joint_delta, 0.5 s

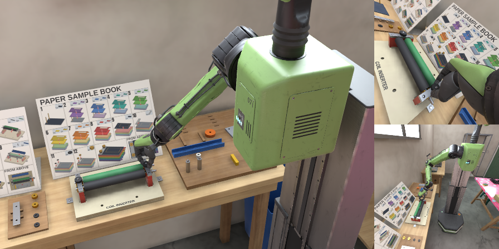R joints -41 52 107 -56 97, 261 -471 92, 1 1 -100, 55 -84 -1, 8, tips 14 31 124, 16 62 125, 7 45 63, -10 42 56. Torso joints 899. Base. Camera 456 631 1052, -25 -77 -58, -95 31 -1

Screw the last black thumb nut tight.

R618393497218753492t506540480i507462478m500500500r500500500 B500500500
